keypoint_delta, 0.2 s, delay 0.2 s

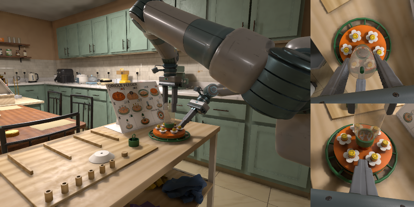R 140 285 972, -67 70 -27, -38 -1 93, 0. L 74 187 941, 0 100 0, -57 0 82, 57. Base. Camera 1154, 0 17 99, 100 0 0

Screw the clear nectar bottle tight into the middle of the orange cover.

R500505500502502500502502500 L499505501503500496498500503 B500500500
